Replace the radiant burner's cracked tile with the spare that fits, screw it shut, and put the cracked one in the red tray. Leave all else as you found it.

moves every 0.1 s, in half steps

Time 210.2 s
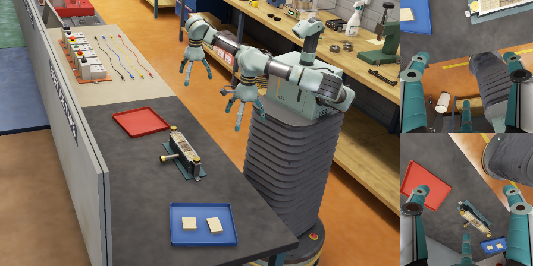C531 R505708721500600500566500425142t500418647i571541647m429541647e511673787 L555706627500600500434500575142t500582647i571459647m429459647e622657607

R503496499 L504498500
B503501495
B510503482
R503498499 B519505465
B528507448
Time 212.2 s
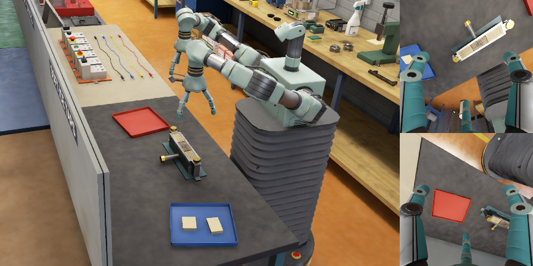C531 R493708746500600500536500407142t500418647i571541647m429541647e521673806 L507706640500600500464500593142t500582647i571459647m429459647e563657599

hold
R503508483500506500500t500508500i493496500m507496500 L504502498500506500500t500492500i493504500m507504500
R499522462500514500500t500512500i490494500m510494500 L503510495500514500500t500488500i489506500m511506500
R495540437500522500500t500511500i490494500m510494500 L505518491500524500500t500489500i490506500m510506500
R493550420500530500500t500509499i491495499m509495499 L506522490500532500500t500491500i491505500m509505500
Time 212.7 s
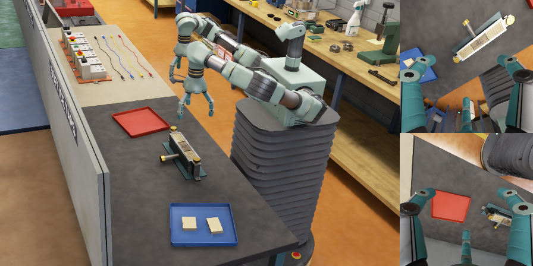C531 R493712739500600500527500404123t500430647i560535647m440535647e518674802 L507708639500600500473500596124t500570647i560465647m440465647e563658598

R493560404500536500500t500506500i491495500m509495500 L509526489500538500500t500494500i490506500m510506500
R493566395500540500500t500505500i491495500m509495500 L509530489500542500500t500495500i490506500m510506500
R493572388499542502500t500505500i490494500m510494500 L510532487502544501500t500495500i491505500m509505500
R493572388499544502500t500507500i490494500m510494500 L510532487502546501500t500493500i490506500m510506500
R493572388499544502500t500508500i490494500m510494500 L510530487500546500500t500492500i490506500m510506500
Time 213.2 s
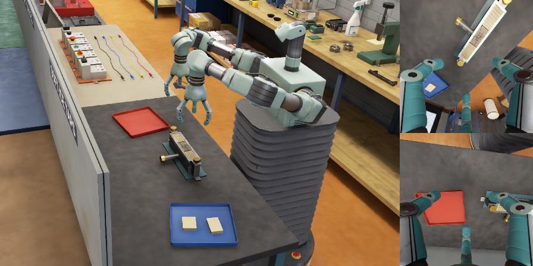C531 R490728716500600500497500400095t500440647i546527647m454527647e506683785 L508715637500600500505500600096t500560647i546473647m454473647e564662594

R493572388500544500500t500508500i490494500m510494500 L510530487500546500500t500492500i490506500m510506500
R492572389500542500500t500508500i490494500m510494500 L509532489500546500500t500492500i490506500m510506500
R492570394500540500500t500508500i490494500m510494500 L509532489500546500500t500492500i490506500m510506500
R492560405499536502500t500509500i489494500m511494500 L509532489500546500500t500491500i489506500m511506500
R496550419499532502500t500511500i491495500m509495500 L509530489500546500500t500490500i491505500m509505500
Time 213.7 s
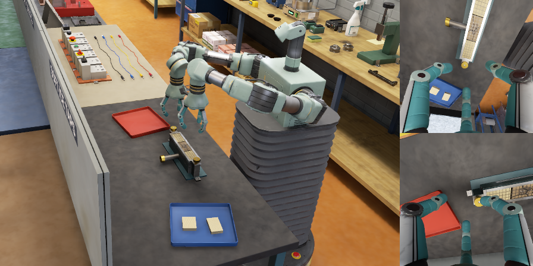C531 R488742695501600501469501405068t500451647i533519647m467519647e497694763 L509722635500600500536500593068t500549647i533481647m467481647e565665591

R497536441499524502500t500512500i495497500m505497500 L509530489500546500500t500488500i495503500m505503500
R499526458499516502500t500512500i497498500m503498500 L509530489500546500500t500488500i497502500m503502500
R499512478t500502499i498499499m502499499 L509532489500544500500t500494499i498501499m502501499
Rt500508498i487492496m513492496 L509532489500544500500t500492498i487507496m513507496
Rt500504500i499500500m501500500 L509532489500544500500t500496500i499500500m501500500
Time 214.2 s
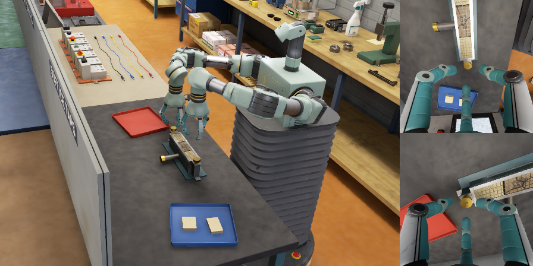C531 R487748686500600500458500409041t500466646i523513645m477513645e496698755 L511730632500600500568500573041t500533646i522487645m478487645e566668588

Rt500504501 L508530491500546500500t500492498i492505497m508505497
Rt500501500i502501500m498501500 L506530490500546500500t500499501i506497502m494497502
Rt500501500i503502500m497502500 L506530490500546500500
Ri502501500m498501500 L509532489502546501500
L509532489502546501500
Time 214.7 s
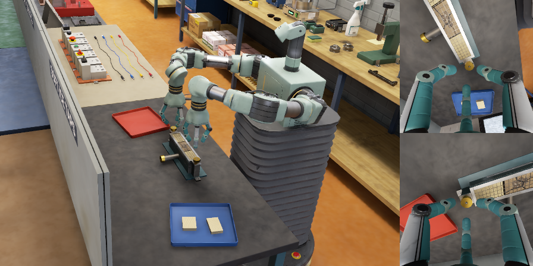C531 R487748686500600500458500409045t500468646i526515646m474515646e496698755 L512737629500600500588500548045t500531647i526485647m474485647e566672585

L509532489500546500500
L509532489499546502500
L508530491499544502500
L508530491500542500500
L508526491500538500500
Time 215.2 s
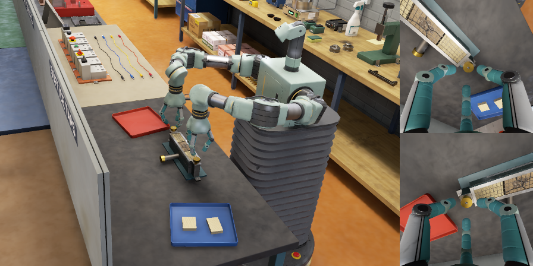C531 R487748686500600500458500409046t500469646i527516646m473515646e496698755 L513745627500600500599500513047t500531647i527485647m473485647e568675583

L507522492500532500500
L506514494500524500500
L504508498500518500500
L503504499
hold
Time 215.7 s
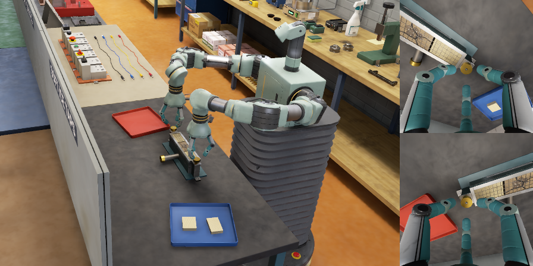C531 R487748686500600500458500409046t500469646i527516646m473515646e496698755 L514748626500600500600500497047t500531647i527485647m473485647e568677582

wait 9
R503496502 L503496502
L504494500
hold
hold
hold
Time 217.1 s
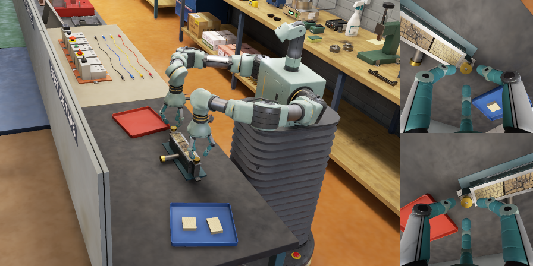C531 R487748686500600500458500409046t500469646i527516646m473515646e496698755 L514748625500600500600500497047t500531647i527485647m473485647e568677581

R504516500500506500500t500502500i498499500m502499500 L503516502500504500500t500499500i499501500m501501500
R504532500500512500500t500506499i493496498m507496498 L504534505500506500500t500495499i494503498m506503498
R504544500t500502500i499499500m501499500 L505546503500506500500t500498500i498501500m502501500
R503538499t500507498i491495497m509495497 L503540502t500495499i493504498m507504498
R502524501500502500500t500498500i502501501m498501501 L502524501t500501501i501499501m499499501
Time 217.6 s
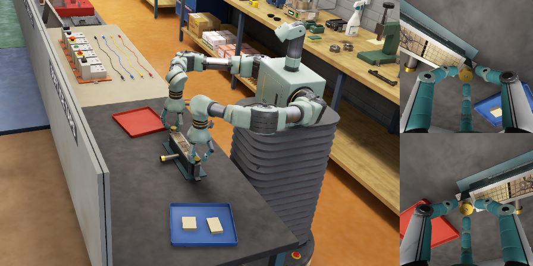C531 R488755686500600500454500411034t500474645i521512645m479512645e496703755 L514755626500600500600500494037t500527646i522487646m478487646e567681581

Rt500498501 Lt500501500
R502500501
Rt500502501i498499501m502499501 Lt500495500i497502500m503502500
Rt500512500i491495500m509495500 Lt500490500i493504500m507504500
Rt500507500i495497500m505497500 Lt500493498i491506497m509506497
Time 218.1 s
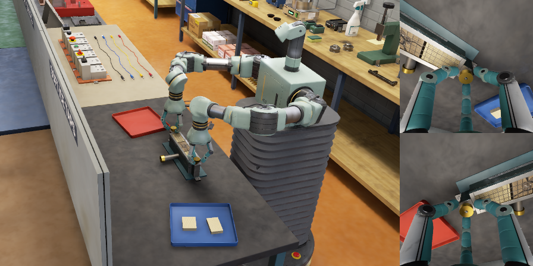C531 R488756686500600500453500412034t500475647i522512647m478512647e496704755 L514756626500600500600500494034t500524647i521487647m479487647e567682581

Rt500508497i491495496m509495496 Lt500498500i498502500m502502500
Rt500514492i482489489m519489489 Lt500496500i499501500m501501500
Rt500517491i478488487m523487486 Lt500490497i488507495m512507495
Ri480489489m521488488 Lt500481491i476514486m524513486
Rt500515493 Lt500476485i469518477m531518477
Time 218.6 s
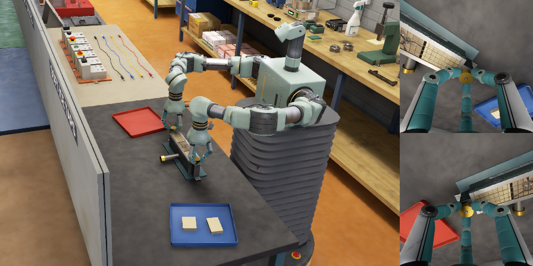C531 R488756686500600500453500412021t500481645i516509645m483510645e496704755 L514756626500600500600500494022t500518646i517491646m483491646e567682581

R503494502498498499500 L503496499500498500500t500477486m530517478
R503494502500482500500 L503496499500484500500i470516478
R503494502500464500500 L502496501500464500500
R503494499499438502500 L503496502499438502500
R503496499500418500500 L503496502499416502500m528518479
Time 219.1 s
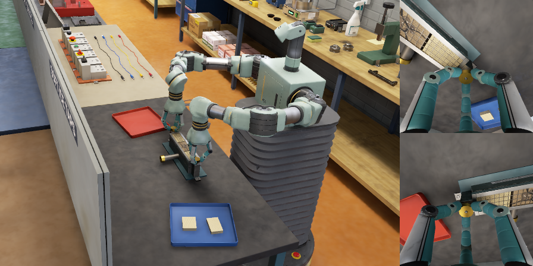C531 R488756686500600500470500405021t500482645i515510645m482509645e496703755 L514756626500600500599500512021t500518645i517491646m485490645e567682581

R502496501500396500500 L503496502500398500500
R502496501500390500500 L502496501500390500500
R502496501500418500500t500516492i481488488m523488487 L503496499500418500500
Rt500519490i478486485m526487484
R503496499500488500500t500517491i479487486m525488485 L503496499500488500500
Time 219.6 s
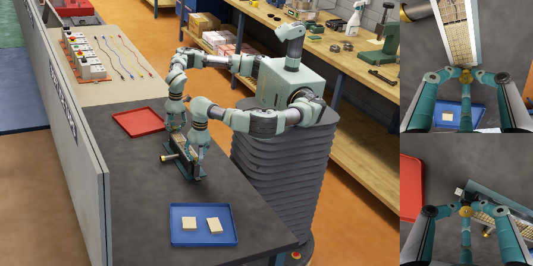C531 R488756686500600500533500406021t500482645i515509645m483509645e496698756 L514756626500600500572500569021t500518645i517491646m484490645e567685580

Rt500515493i482489489m521489488
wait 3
Li469515478m527518479
R504494500
hold
hold
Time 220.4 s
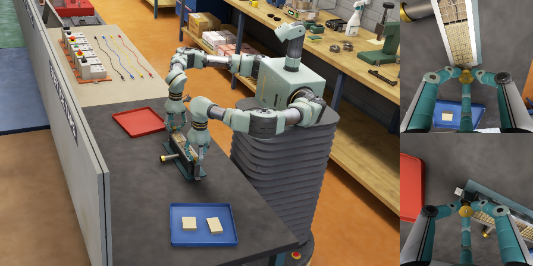C531 R488756686500600500534500406021t500481645i515509645m483509645e496698756 L514756626500600500572500570021t500518645i517491646m484491645e567685580

R504494500500456500500t500518490i479487486m524488485 L503496499500454500500e496518500
R504494500500414500500t500520489i476486484m527486482 L503496499500408500500
R503494499500380500500t500523487i474484481m530485479 L503496499500372500500
R503494499500372500500t500520489i477486484m527486482 L503496499500366500500
R504494498500370500500t500522487i474485481m529485479 L504494500500364500500
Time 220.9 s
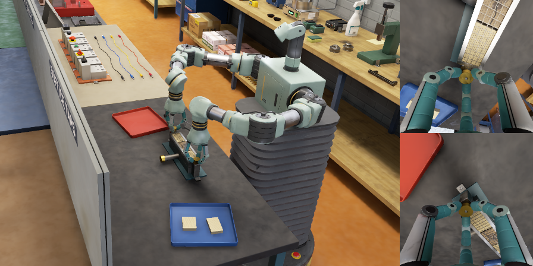C531 R488756686500600500575500433021t500481645i515508645m483509645e496694755 L514756626500600500527500596021t500518645i517491645m484491645e567689579

R505494499500370500500m529485480 L504496500499364502500
R505494499500372500500 L504496500499364502500
R505494499500372500500 L504494500499364502500
R505494499500370500500 L504496500502364501500
R505494499500370500500 L504496500502364501500
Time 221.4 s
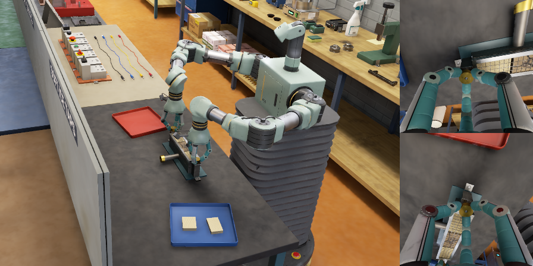C531 R487756686500600500594500533021t500481645i516508645m484509645e497689755 L514756626500600500425500566021t500518645i517491645m484491645e567694579

R505494499500370500500 L504496500502364501500
R505494499500370500500 L504494500500362500500
R505494499500370500500 L504494500500362500500e493534505
R505494499500370500500 L504496500500364500500
R505494499500372500500 L504496500500364500500i470514478
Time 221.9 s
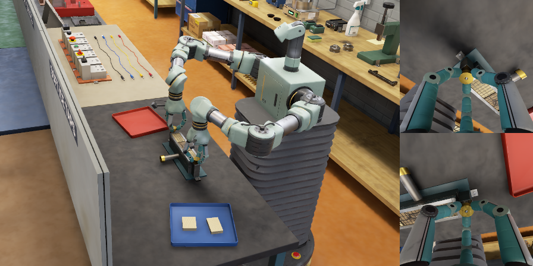C531 R487756686500600500525500597021t500482645i516508645m484510645e498684755 L514756626500600500405500469021t500518645i516491645m484491645e567701578

R505494499500372500500i472485480m527483480 L504496500500364500500
R504494500500370500500 L504496500500364500500
R506494501500370500500 L504494500500364500500
R506494501500370500500 L503494502500364500500e491540511
R507494500500372500500 L503494502500364500500i471515480m529516479
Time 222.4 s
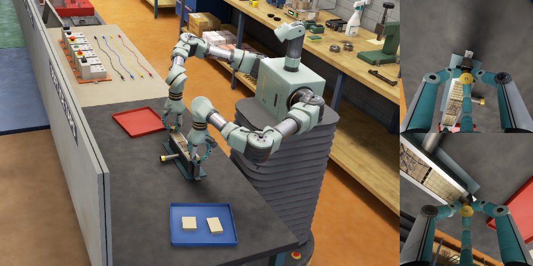C531 R487756686499600500434500575021t500482645i516509645m484509645e498681754 L514756626500600500478500403021t500518645i515490645m483492645e566708579

R504494500501370498500 L503494502500364500500e496528507
R504494500501370498500 L503494499500364500500e498512503
R504494500500370500500 L503494499500364500500
R504494500500372500500 L503496499500370500500t500483491i477512485m523513485
R504494500500372500500 L503496502499404502500t500494498i491505496m508505496
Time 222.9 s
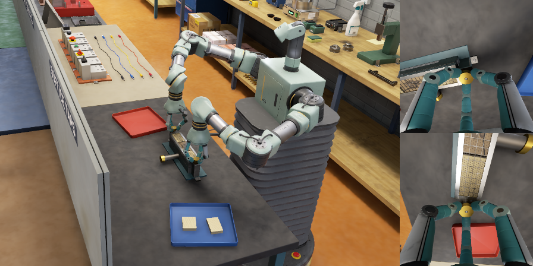C531 R487756686500600500401500487021t500482645i516509645m483509645e499678753 L514756626500600500571500430021t500518645i516490645m483491645e566713580

R504494500500378500500t500516492i479487486m522487486 L503496502499454502500t500501500i500499500m499500500
R504494500500410500500t500506497i492495496m508495496 L503496502500526500500t500502500i501499500m498500500
R504494500500456500500t500499500i501500500m500501500 L503496499500586500500t500503500i502498500m497499500
R504494500500526500500t500498500i502501500m499501500 L503496499500624500500t500504500i503498500m497499500
R503496502500584500500t500497500i503501500m499501500 L503496499500636500500t500507500i506497500m495496500
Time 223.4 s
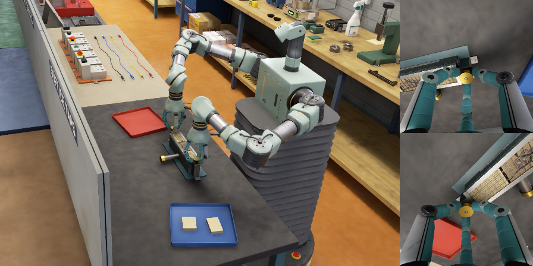C531 R488755685500600500421500438025t500480645i517510645m481511646e500676753 L514756626500600500557500418029t500522646i519488646m480490646e566711580

R503496502500622500500t500496500i504502500m498501500 L502498501500638500500
R502498501500636500500t500494501i506503501m495502500 L502498501500638500500t500504501i505498501
R502498501500638500500t500494501i506503501m494503500 L502498501500638500500t500502501
R502498501500638500500m496503500 L502496501500638500500
R502498501500638500500t500497501 L502496501500638500500
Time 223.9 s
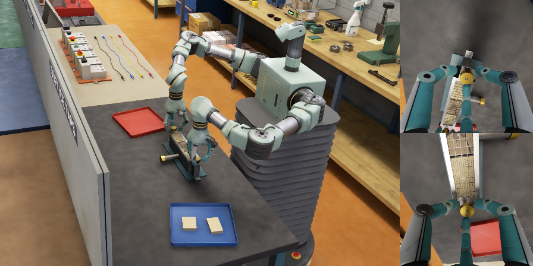C531 R488755685500600500405500530039t500473646i523513646m475514646e499679753 L514756626500600500458500409041t500528646i525486647m475486646e566703579

R502498501500638500500i502501501 L502496501500638500500m500499501
R502498501500638500500 L502498501499636502500
R502498501500638500500 L502498501499636502500
R502498501500638500500 L502498501500638500500
R502498501500638500500 L502496501500638500500
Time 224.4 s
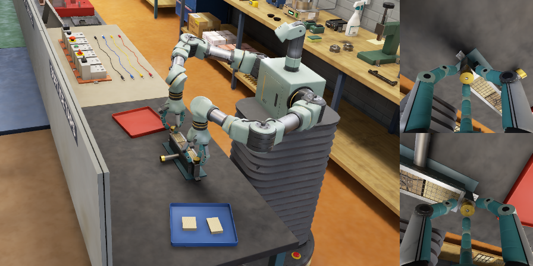C531 R488755685500600500478500598042t500471647i525514647m475515646e498682754 L514756626500600500401500490042t500528647i525486647m475485647e567695579

R503498502500638500500 L502498501500638500500
R502496501502638501500 L502496501500638500500
R502496501502638501500 L503498502500638500500
R502498501500638500500 L502496501500638500500
R502498501499638502500 L502498501500638500500
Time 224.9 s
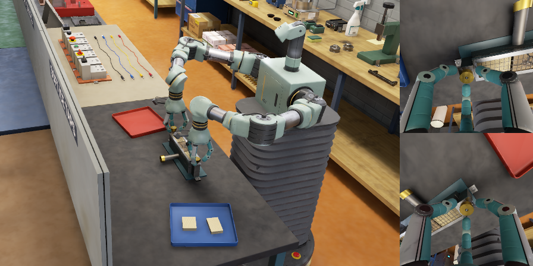C531 R488755685500600500573500568042t500471647i525514647m475515646e497686755 L514756626500600500441500581042t500528647i525486647m475485647e567689579

R502498501499638502500 L502498501500638500500
R503498502500638500500 L502498501500638500500
R503498502500638500500 L502496501500638500500
R503498502500638500500 L503496502500638500500
R502496501500638500500 L502496501500638500500
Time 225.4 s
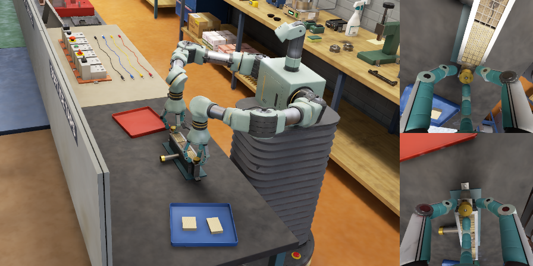C531 R488755686500600500596500472042t500471647i525514647m475515646e497692756 L514755626500600500540500592042t500528647i525486647m475485647e567684581

R503498499500638500500 L503498499500638500500
R502498501500638500500 L503498499500638500500
R502498501500638500500 L502498501500638500500
R502496501500638500500 L502496501500630500500
R502498501500638500500 L502498501500592500500
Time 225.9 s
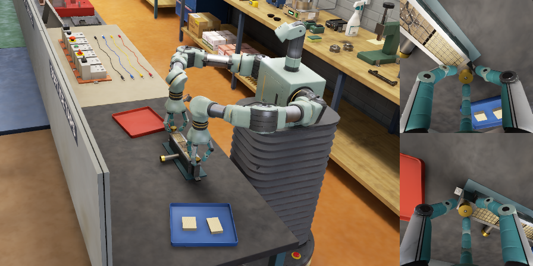C531 R488755686500600500524500403042t500471647i525514647m475515646e496698756 L514756626500600500599500512042t500528647i525486647m475485647e567680582

R502498501500632500500t500504500i496498500m503498501 L502498501500548500500t500496500i496502500m504503500
R502498501500596500500t500512500i490494500m509494501 L503498502500518500500t500488500i490506500m510506500
R503498499500554500500i490494500m510494500 L503496502500508500500t500493498i491505497m509506497
R503498499500520500500t500504499i495497498m505497498 L503496502500506500500t500498500i497502500m503502500
Rt500511495i485492492m515492492 Lt500498500i497502499m503502499
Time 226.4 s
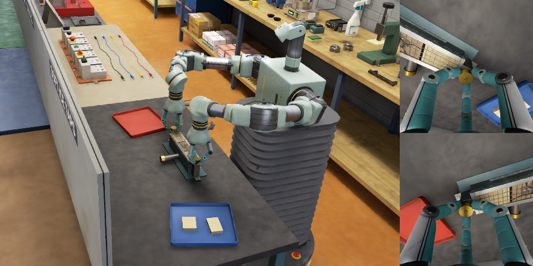C531 R488755686500600500461500408025t500480647i517510647m481511647e496702755 L514756626500600500599500489025t500520646i518489646m482490647e567679582

Rt500518490i478488486m523487486 Lt500488496i485509493m516509492
Rt500524487i473484481m528483481 Lt500478489i473516483m528515482
Rt500518491i480488488m522487487 Lt500481490i475514484m526514483
R503494502499492502500t500517491 L503496499500492500500t500483491i477513485m524513485
R503494502500454500500 L503496499500454500500t500483491m524514485
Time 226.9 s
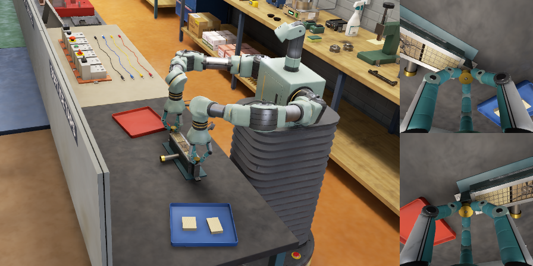C531 R488756686500600500460500408021t500481646i515509645m483510646e496702755 L514756626500600500599500489021t500518646i516490646m483491646e567679582

R503494502500410500500 L502496501500410500500t500482491i476514485
R503494499500376500500 L502496501499376502500i475514484m524515484
R503494499500366500500t500518491i479487487m523486486 L503496499499364502500t500480489i473514482m526515482e496528495
R503494499500364500500t500521489i476486484m526485483 L503496499500362500500t500478487i471516479m529517479
R503496499500364500500t500523487i474485481m528483480 L503496499502362501500t500476486i469517477m530518477
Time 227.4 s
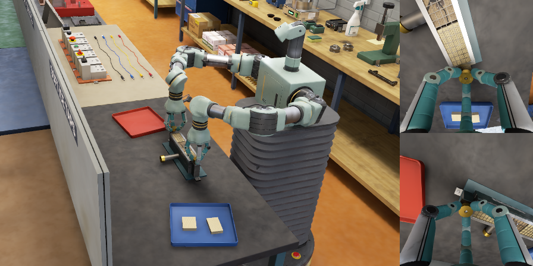C531 R488756686500600500541500409021t500481646i515508645m483509646e496696755 L514756626500600500575500566021t500518646i516491646m484491646e567683581

R503496499500362500500t500525486i472484480m529483479 L503496499500362500500
R503494499500362500500 L503496499499362502500m530518478
R504494498500362500500 L503496499500362500500
R504494498500364500500 L504496500500364500500
R505494499500364500500 L504496500500364500500
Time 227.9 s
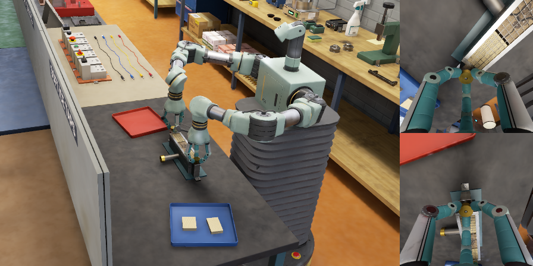C531 R487756686500600500599500488020t500481646i515508645m484509646e497690755 L514756626500600500481500598021t500518645i516491646m484491646e567687580

R505494499500362500500 L504496500500362500500
R505496499498362499500 L504496500500362500500
R505494499498362499500 L504496500500362500500
R505494499500362500500 L504496500500364500500
R505494499500362500500m527482480 L504496500499362502500
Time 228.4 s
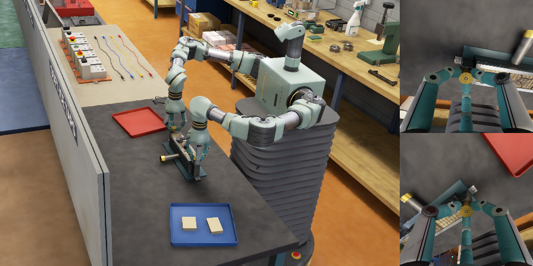C531 R487755686500600500569500573020t500482646i516508645m484510645e498685755 L514756626500600500410500543021t500518645i516491646m484491646e567692579

R506494497500362500500 L504496500499362502500
R507496500500364500500 L504496500500362500500
R507496500500364500500 L504496500500364500500
R507494500500364500500 L504496500500364500500
R507494500500362500500 L504496500500362500500i469516478
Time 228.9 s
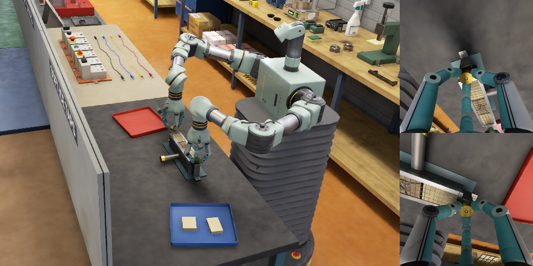C531 R487755686500600500463500593020t500482646i516509646m484510646e498681754 L514756626500600500423500437021t500518645i516491646m484491646e566698579

R507496500500362500500 L504496500500362500500e495544504
R506496501500362500500i471483479m527481480 L504496500500362500500
R506496501501362498500 L503496502500364500500
R506496501501364498500 L503496502500364500500
R506496501500364500500 L503496502499362502500
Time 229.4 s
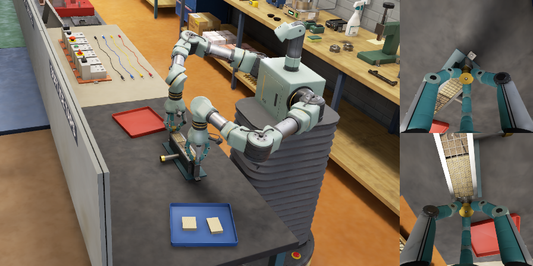C531 R487755685500600500401500516020t500482645i515509646m483510646e499678753 L514756626500600500515500401021t500518645i515490646m483491646e566707579

R506496501500364500500 L503496502499362502500
R506496501500370500500t500518490i478487485m522485485 L502496501500370500500t500482491i476513485m524513485
R504496500502404501500t500506497i492495496m508495496 L502496501500406500500t500494497i491505496m509505496
R504496500500452500500t500499500i501500500m500501500 L503496499500454500500t500501500i501500500m499500500
R503496502500526500500t500498500i502501500m499501500 L503496499500526500500t500502500i501499500m498499500
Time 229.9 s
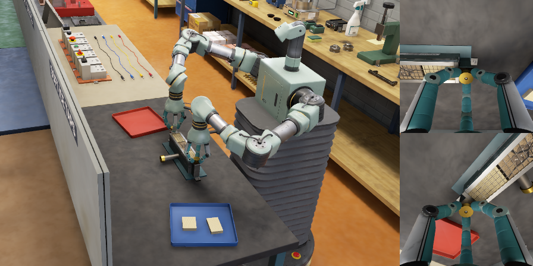C531 R488755685500600500421500439023t500481646i515510646m481510646e500676752 L514755626500600500583500444023t500519646i517490646m482491647e565713581

R503496502500584500500t500497500i503501500m498501500 L503498499500584500500t500503500i502498500m497499500
R502498501500624500500t500496500i504501500m497501500 L502498501500624500500t500504500i503498500m497499500
R502498501500636500500t500493500i508504500m494503499 L502498501500636500500t500508501i507497500m494496500
R502498501500638500500t500493501m494503500 L502496501500638500500i507497500
R502498501500638500500m496502500 L502496501500638500500i505498500
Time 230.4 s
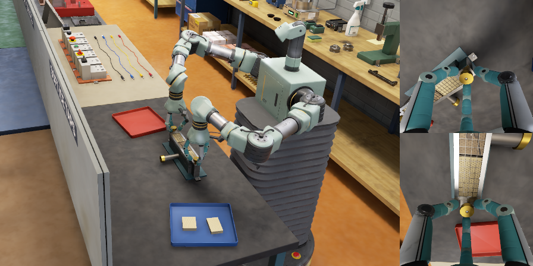C531 R488755685500600500401500515037t500474646i523513646m476514646e499678753 L514755626500600500517500401038t500527647i523486646m476487647e566706579

R502498501500638500500m499501501 L502498501500638500500t500502500
R502498501500638500500 L503498502500638500500
R502496501500638500500 L502498501500638500500m500499500
R503498502500638500500i500500501 L502496501500638500500
R503498502500638500500 L502496501500638500500
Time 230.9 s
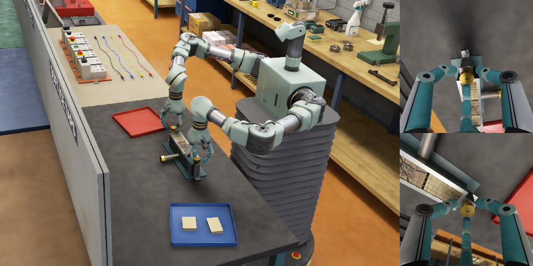C531 R488755685500600500463500593042t500472647i525514646m475515647e498681754 L514755626500600500423500436042t500529647i525485647m475486647e566698579

R502498501500638500500 L502496501500638500500
R502498501500638500500 L503498502500638500500
R502496501500638500500 L502498501500638500500e498484503
R502496501500638500500 L502498501500636500500
R502498501502638501500 L502498501500636500500
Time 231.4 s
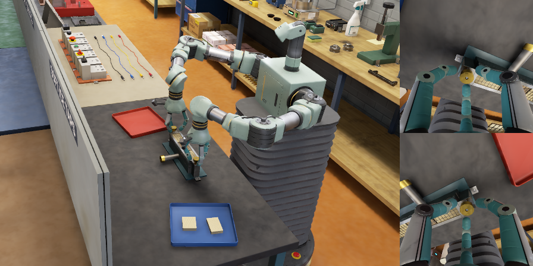C531 R488755686500600500561500579042t500471647i525514647m475515647e498685755 L514755626500600500406500534042t500529647i525485647m475485647e567693579

R502498501502638501500 L502496501500638500500
R502498501502638501500 L502496501500638500500
R504498500500638500500 L502496501500638500500
R503498502499638502500 L503498502500638500500
R502498501499638502500 L502498501500638500500
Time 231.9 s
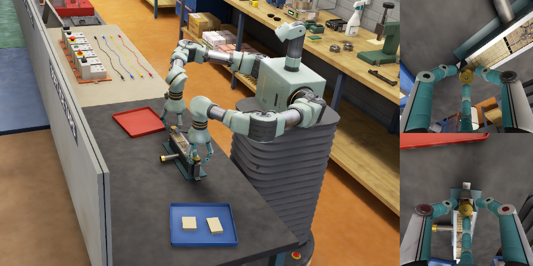C531 R488755685500600500599500487042t500471647i525514647m475515647e497690755 L514755626500600500481500598042t500529647i525485647m475485647e567687580

R502498501500638500500 L503498502500638500500
R502498501500638500500 L503496499500638500500
R502498501500638500500 L503496499500638500500
R502496501500638500500 L502498501500638500500
R502496501500638500500 L502498501500638500500
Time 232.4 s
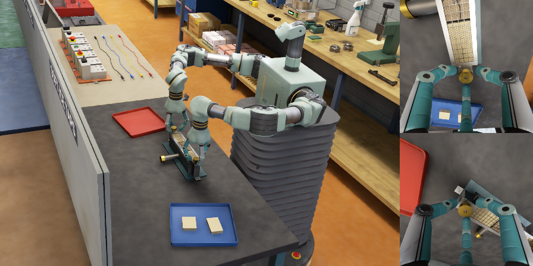C531 R488755685500600500539500408042t500471647i525514647m475515647e496696755 L514755626500600500575500566042t500529647i525485647m475485647e567682581

R502498501500638500500 L502498501500638500500
R502498501500630500500t500504500i495498500m504497500 L502496501500630500500t500496500i497502500m504502500
R504498500500596500500t500512500i489494500m510494500 L502498501500596500500t500488500i490506500m510506500
R502498501500554500500t500507498i491495497m509494497 L502498501500554500500i490506500m510506500
R502498501500520500500t500502500i497498500m503498500 L502498501500520500500t500493498i491505497m509505497
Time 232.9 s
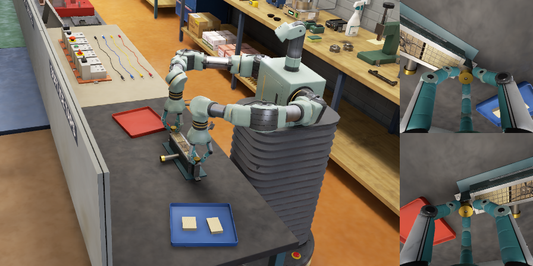C531 R488755686500600500458500409026t500480647i518510647m481511647e496701755 L514755626500600500599500488026t500520647i518489647m482489647e567679582

R502498501t500503499i496498498m505497498 Lt500500499i499501500m501501500
Rt500514495i484491492m517490492 Lt500491496i490506495m511506495
Rt500523489i473485483m528484482 Lt500482492i480512488m521512488
Rt500520490i477486485m525485484 Lt500475487i470517479m530517479
R504496500499492502500t500518491i479488487m523486486 L502496501500492500500t500474486i469518478m531518477
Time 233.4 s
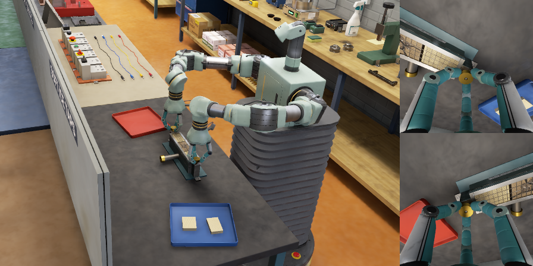C531 R488755686500600500456500410021t500482646i515509645m483510646e496701755 L514756626500600500599500486021t500518646i516490646m484491646e567679582

R504496500499454502500 L502494501500454500500t500476486i470518478
R503496502500410500500 L502494501500410500500i471517479m529517478
R502494501500376500500t500520489i477486484m526485482 L502494501500376500500t500477487i472517480m529517479
R503494499500364500500t500522488i474484482m529484480 L502494501499366502500i472516481m528516480
R503494499500362500500t500525486i472483479m531482477 L502494501499362502500
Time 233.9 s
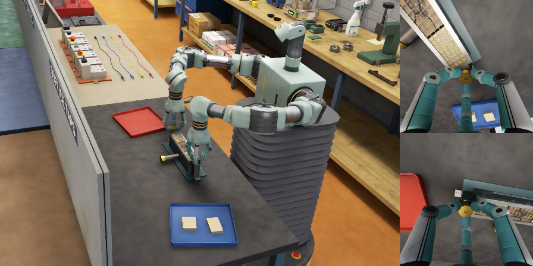C531 R488755686500600500517500402021t500481646i515509645m483510646e496697756 L514756626500600500588500547021t500517646i516491646m484491646e567681581

R503494499500362500500 L503494499499362502500
R503494499500362500500 L503494499500362500500
R503494499500362500500 L503492499502362501500t500478488i473516482
R503494499500362500500 L503492499500362500500
R504492498500362500500 L503492499500362500500m527516481e498528496
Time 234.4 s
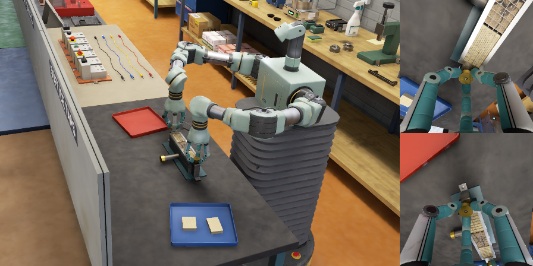C531 R488755686500600500594500465020t500481646i515508645m484510646e497691755 L514755626500600500504500600021t500518646i517491646m484491646e567685580

R505492499500362500500 L503492499500362500500
R505492499500362500500 L503492499499362502500
R505492499500362500500 L504492500499362502500t500479488i473515482m526516482
R505492499498362499500 L504492500499362502500
R505492499498362499500 L504492500500362500500
